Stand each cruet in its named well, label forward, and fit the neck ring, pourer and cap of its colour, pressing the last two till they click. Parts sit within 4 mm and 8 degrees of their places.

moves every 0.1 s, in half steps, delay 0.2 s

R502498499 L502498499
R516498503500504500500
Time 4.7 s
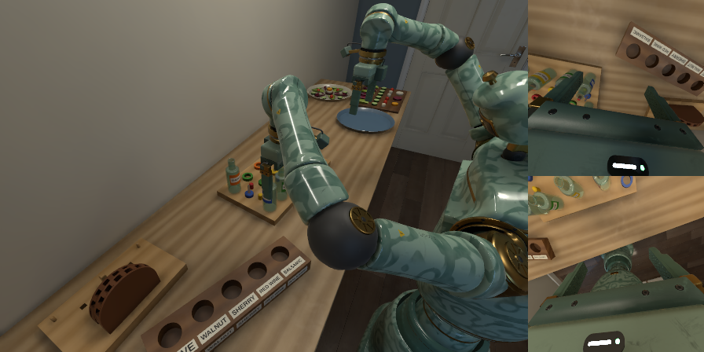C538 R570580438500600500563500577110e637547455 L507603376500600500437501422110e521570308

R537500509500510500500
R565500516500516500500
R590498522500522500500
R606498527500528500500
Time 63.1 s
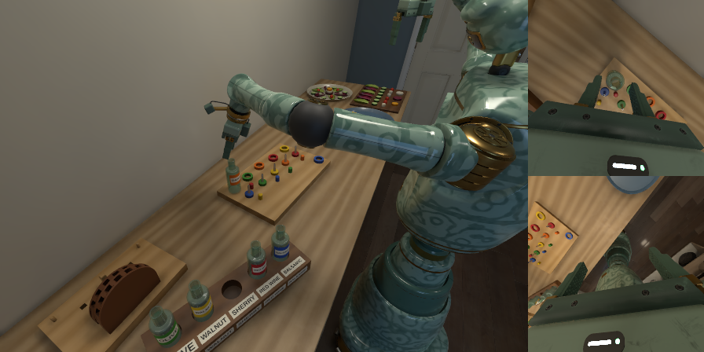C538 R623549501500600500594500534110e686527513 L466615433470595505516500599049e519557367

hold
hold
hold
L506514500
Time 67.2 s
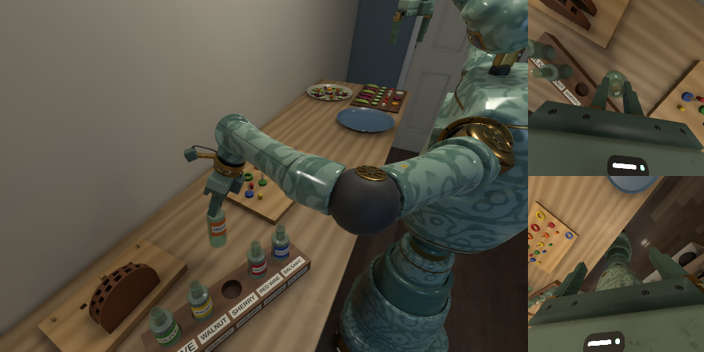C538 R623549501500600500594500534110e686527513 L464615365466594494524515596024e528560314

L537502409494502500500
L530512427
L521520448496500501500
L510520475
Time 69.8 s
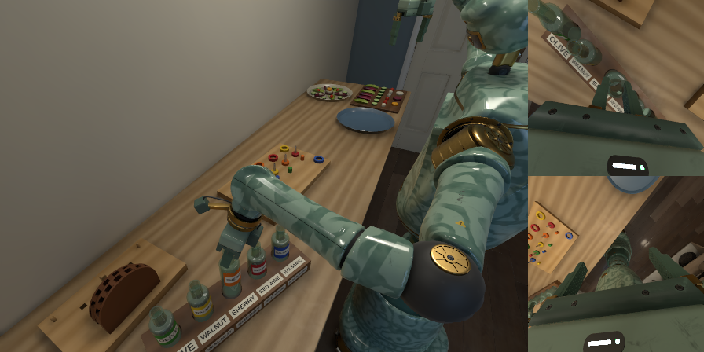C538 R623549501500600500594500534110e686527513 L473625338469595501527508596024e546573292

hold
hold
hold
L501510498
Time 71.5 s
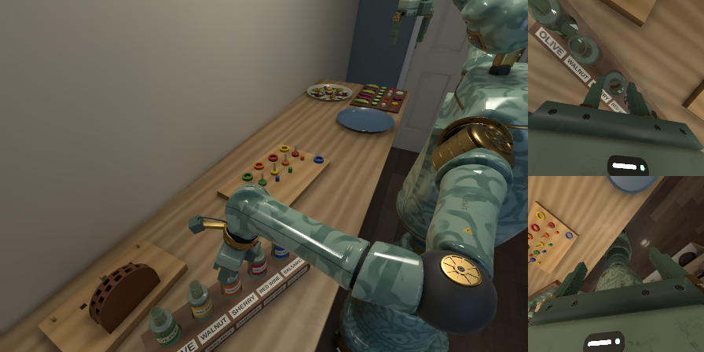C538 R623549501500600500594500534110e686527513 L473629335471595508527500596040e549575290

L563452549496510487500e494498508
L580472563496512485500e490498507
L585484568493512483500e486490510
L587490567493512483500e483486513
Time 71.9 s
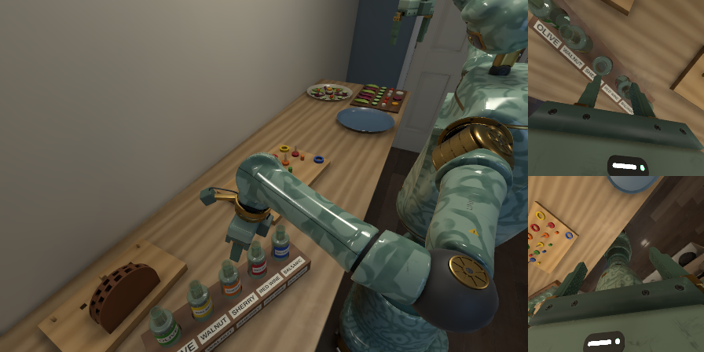C538 R623549501500600500594500534110e686527513 L483618343478597508533500595050e549574290

L579498561496512485500
L568506552496510487500
L545512533497506490500
L526516518
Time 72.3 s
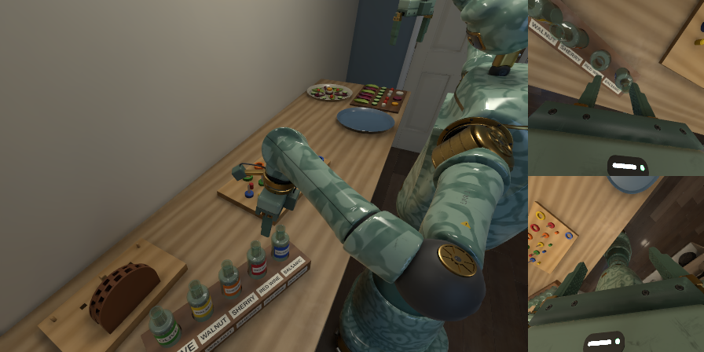C538 R623549501500600500594500534110e686527513 L500616356488599505541501591050e546572293

L510512507
L505506503
hold
hold
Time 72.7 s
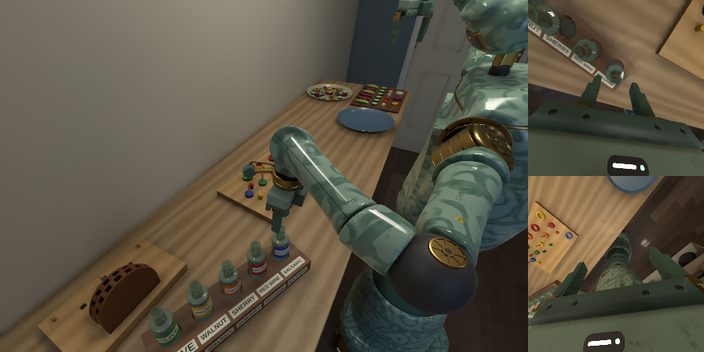C538 R623549501500600500594500534110e686527513 L505619359491600504542500591050e544571294

L500500500
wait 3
L501516498500500500494
L501532498
L501546498
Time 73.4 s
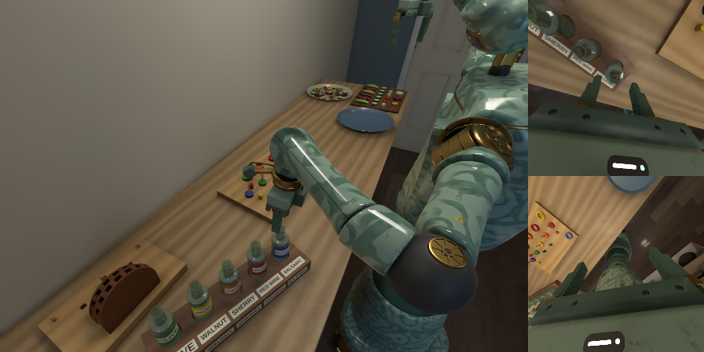C538 R623549501500600500594500534110e686527513 L505619360492600504542500591050e544571294

L501550498
L500540500501498502500
L500524500
L502512499
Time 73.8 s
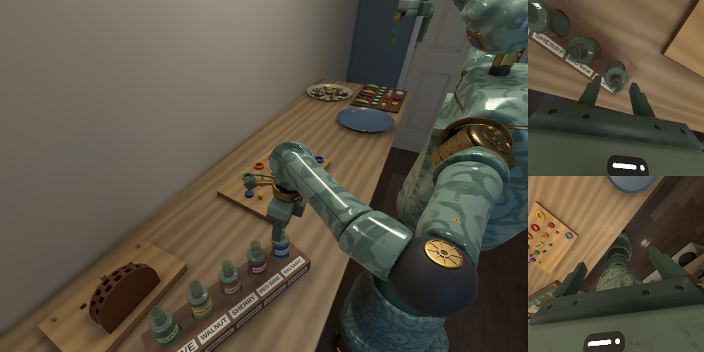C538 R623549501500600500594500534110e686527513 L505628359492600504542500591050e544572294

hold
L500500500
L500500500500500500460
L500500500500500500460
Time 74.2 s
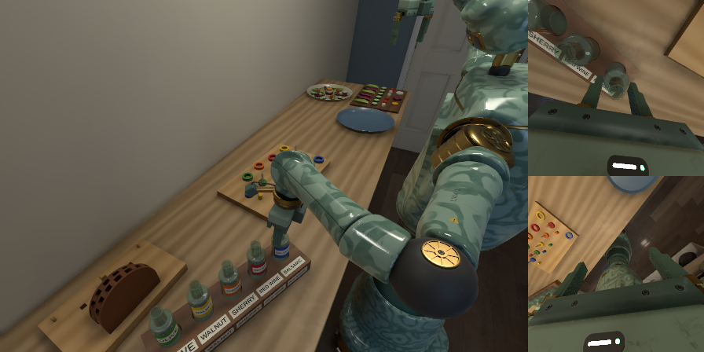C538 R623549501500600500594500534110e686527513 L505632359491600504541500591044e545573293

L500498500500500500476
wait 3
L500496500
L502494499
hold
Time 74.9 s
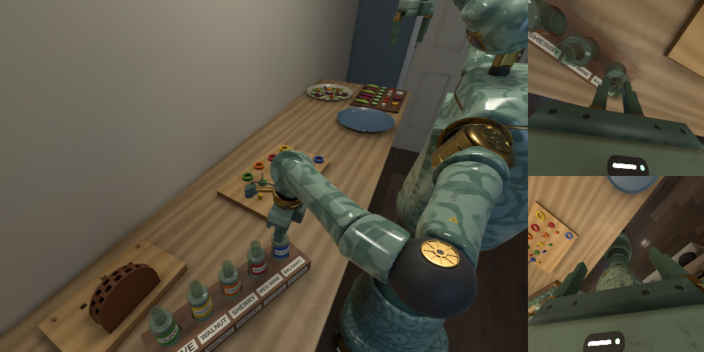C538 R623549501500600500594500534110e686527513 L505632359491600504541500591024e544573294

L500496500
hold
hold
hold
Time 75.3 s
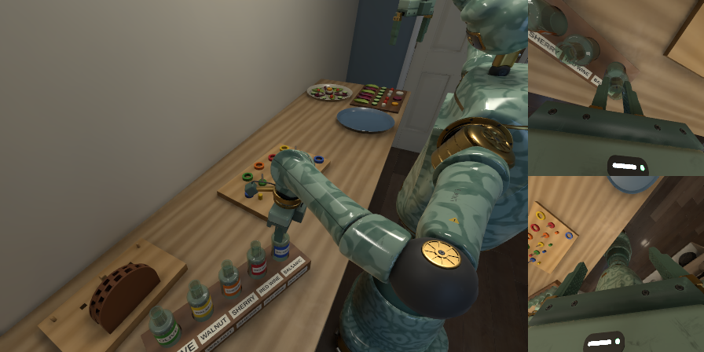C538 R623549501500600500594500534110e686527513 L505631359491600504541500591024e545573293

L502500499500488500500
L502500499500476500500
L502500499500472500500
L500500500500474500500
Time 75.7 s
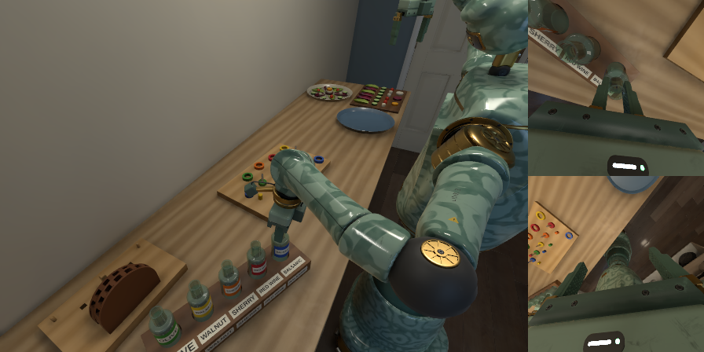C538 R623549501500600500594500534110e686527513 L505631359491600503536500593024e544572294

L500500500500480500500
L500502500500486500516
hold
hold
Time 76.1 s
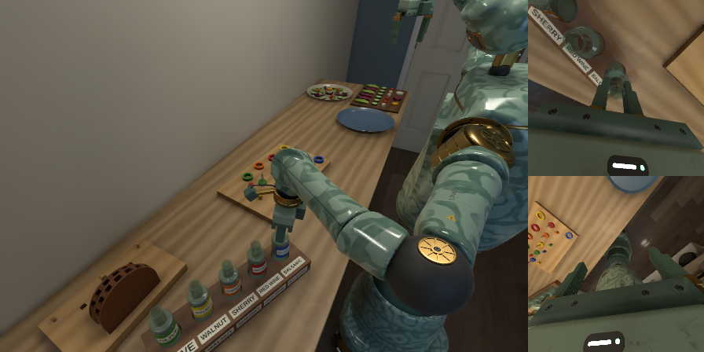C538 R623549501500600500594500534110e686527513 L505632359490600501519500598024e544572294

hold
L501496498
L502480499
L499458504500500500518
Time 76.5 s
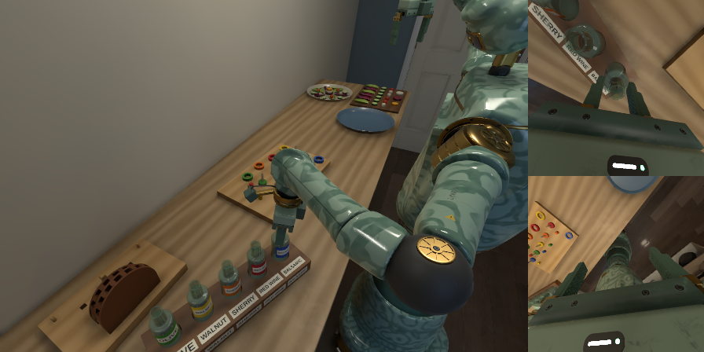C538 R623549501500600500594500534110e686527513 L505632359490600501518500598040e544572294

L494440522501502502500
L488434545502504506500
Re498500501 L481458572502504506500e454456550
L474486594502506506500
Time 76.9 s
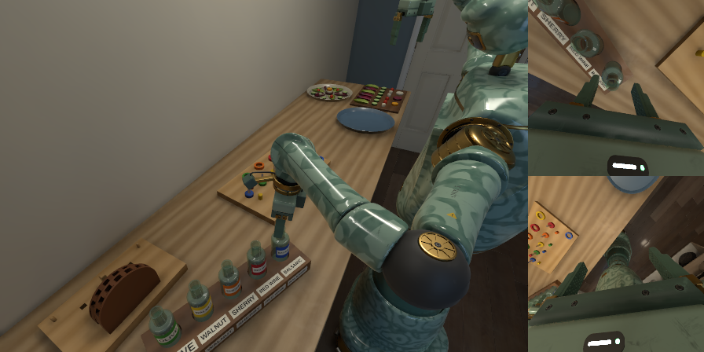C538 R623549500500600500594500534110e686527513 L503620364488599502519500598058e541569297

L471502604502506508500
L473514605502506508500
L473518603502506508500
L472520601504506507500
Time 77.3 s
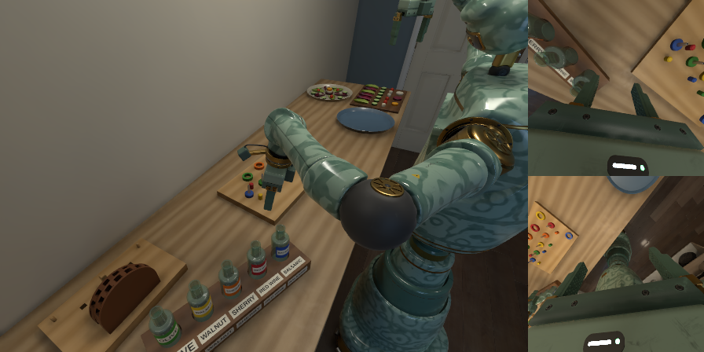C538 R623549501500600500594500534110e686527513 L498619382484599503522501597058e531561309

L473522603504506507500
L473526603504504507500
L472526601502504508500
L472528601502506508500
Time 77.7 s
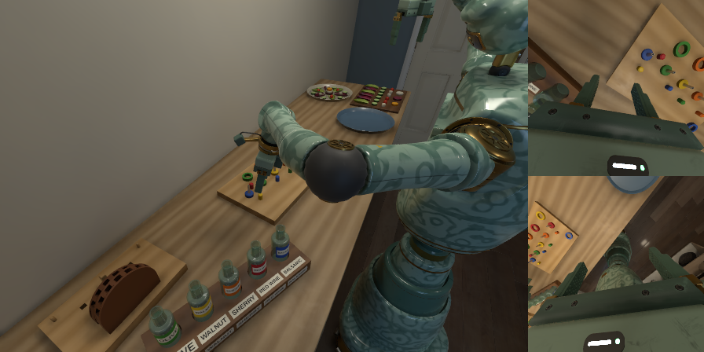C538 R623549501500600500594500534110e686527513 L492624404480598505526501596058e522558329

L472528601504506507500e488514599
L472530601504506507500e495514601
L472532599504506507500e500524604
L474534594502504508500
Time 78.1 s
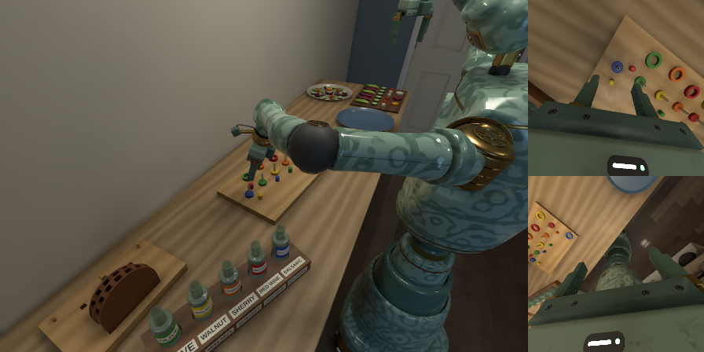C538 R623549501500600500594500534110e686527513 L485630428475596507530501595058e517561356

L477534587502504508500
L481532572504504505500
L486526547503502503500
L492520523
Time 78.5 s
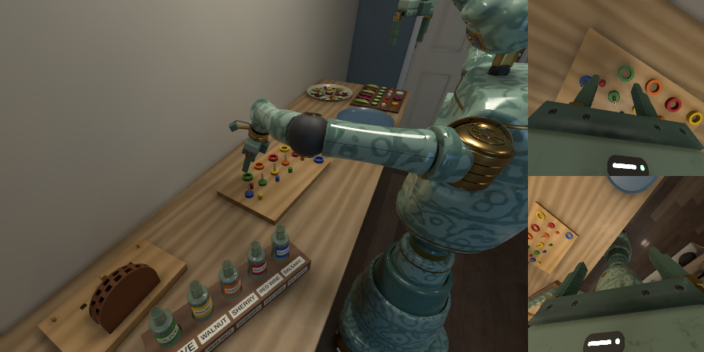C538 R623549501500600500594500534110e686527513 L481637445472596509533501594058e519566372

L496514509
L499508502
hold
hold
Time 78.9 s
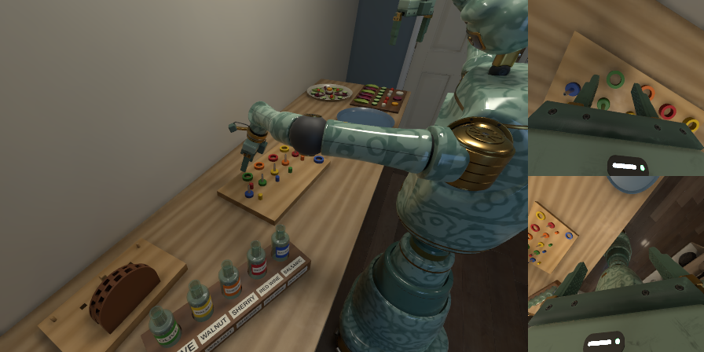C538 R623549501500600500594500534110e686527513 L479641450471595510533501594058e521570379

hold
L500516500
L501536502500500500497
L501552502
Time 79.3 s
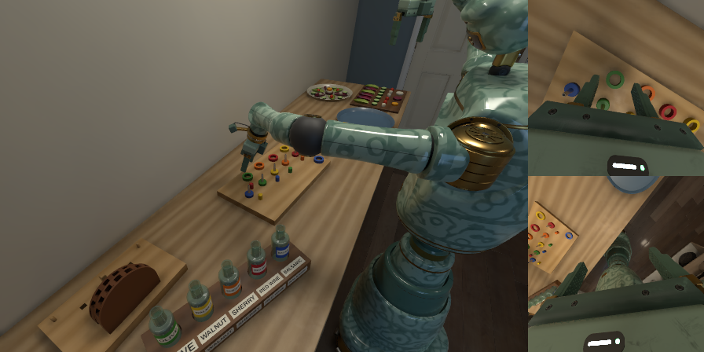C538 R623549501500600500594500534110e686527513 L479641451471595510533500594058e521570379

L501556502
L502544499
L502528499
L499512498
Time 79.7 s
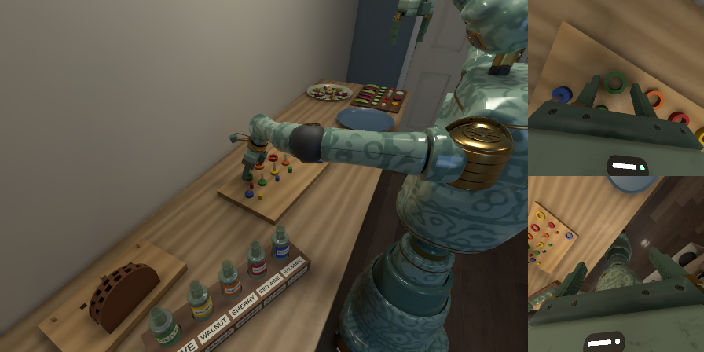C538 R623549501500600500594500534110e686527513 L480652451471595510533501594055e522577382

L500504500
hold
hold
L501500498500500500460
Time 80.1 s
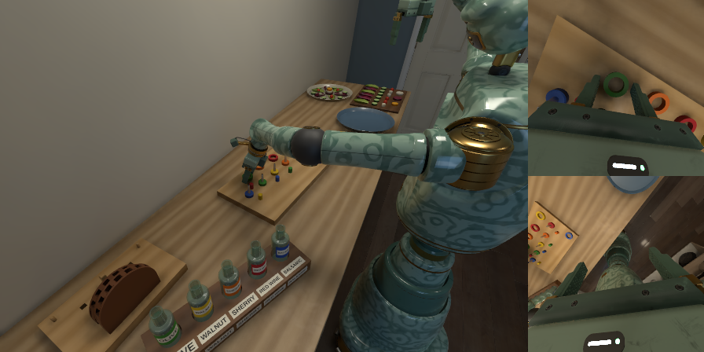C538 R623549501500600500594500534110e686527513 L480655451471595510533500594055e523579382

L501500498500500500460
L499500498500500500460
L500500500500500500490
L500500500500500500490
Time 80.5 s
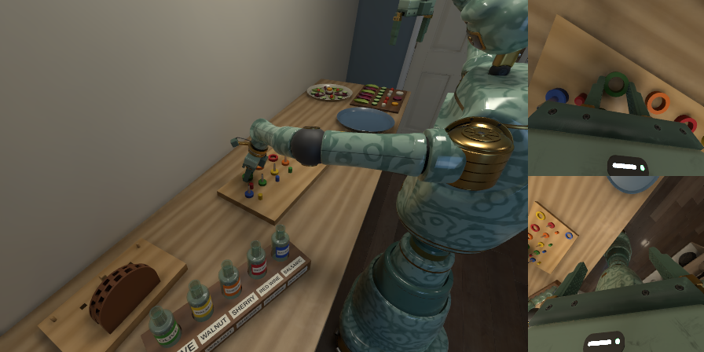C538 R623549501500600500594500534110e686527513 L480655451471595510533501594038e522579382

L502500499500500500490
hold
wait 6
L499478496498500501500
L496458487
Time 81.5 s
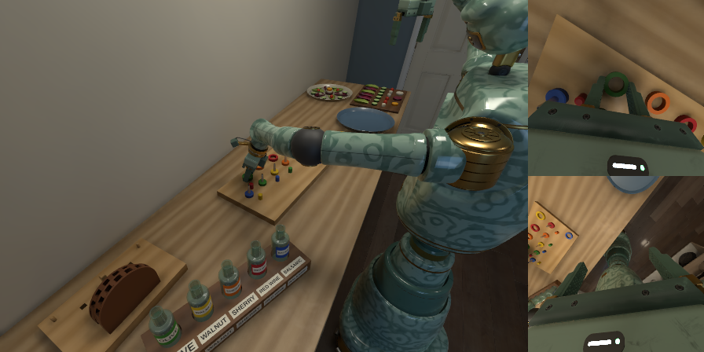C538 R623549501500600500594500534110e686527513 L480655451471595510533500594038e522579382

L488444458496498501500
L482442426494496502500
L476446407494496502500
L473456402494496502500
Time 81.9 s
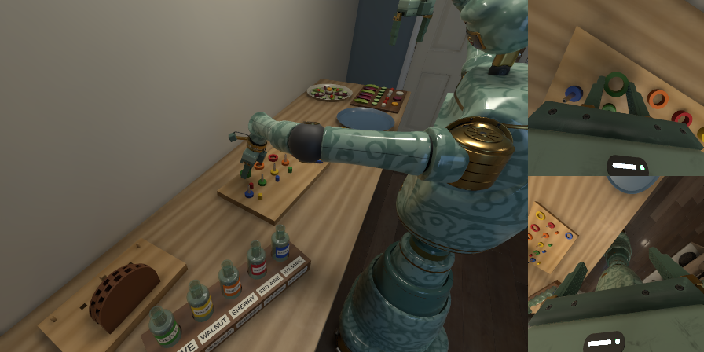C538 R623549501500600500594500534110e686527513 L477645443469595507532503595038e519571374

L472464398494496502500
L473468395494496500500
L472472393494496500500
L472474393494496502500
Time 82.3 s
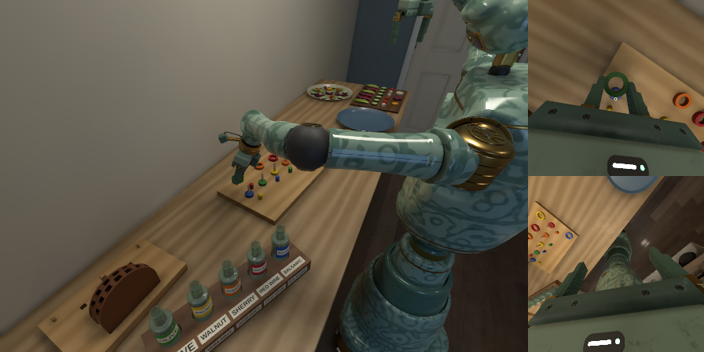C538 R623549501500600500594500534110e686527513 L472637424468595503530507595038e517566360

L473474395494496502500
L473476395492496502500
L473478395492496502500
L472476393494496502500
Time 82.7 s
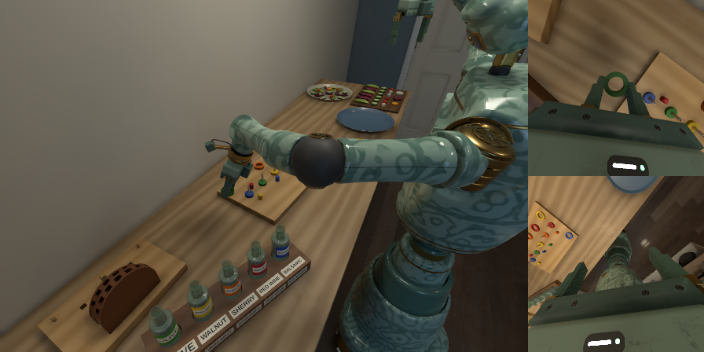C538 R623549501500600500594500534110e686527513 L466632401467594499527511596038e518562342

L473476395494496502500
L472476393494496502500
L473478395494496502500e521494450
L473476395494496502500
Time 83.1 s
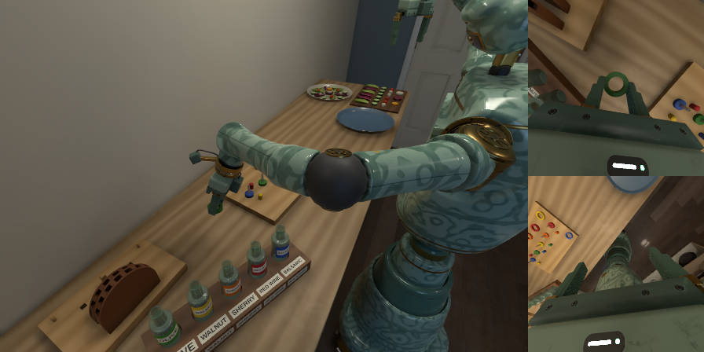C538 R623549501500600500594500534110e686527513 L460627379466594494524515596038e522561327

L473476395494496502500
L472478393492496500500
L472478393492496500500
L473478395494496502500
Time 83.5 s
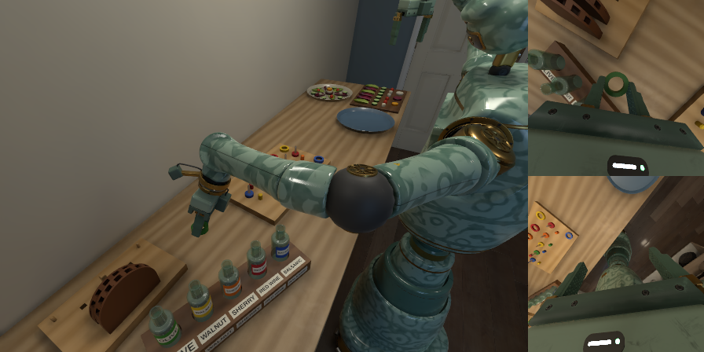C538 R623549501500600500594500534110e686527513 L453621353466593489522520596038e528561314

L473480395494496502500
L472480393492496502500
L474484397492496502500
L475488403494496502500
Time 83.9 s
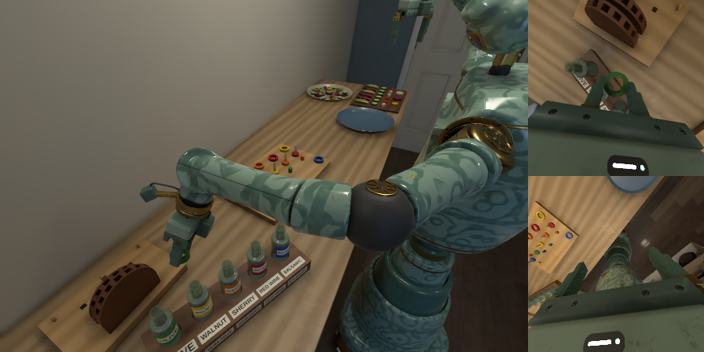C538 R623549501500600500594500534110e686527513 L448618334466593485519523595038e531562309

L479496419494496502500
L485504438
L491512467
L497518488
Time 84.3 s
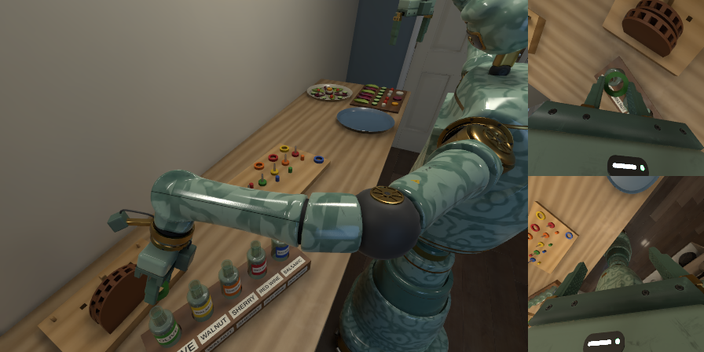C538 R623549501500600500594500534110e686527513 L443616315466592480517527595038e532563307

L500518500
L500514500
L502508499
hold
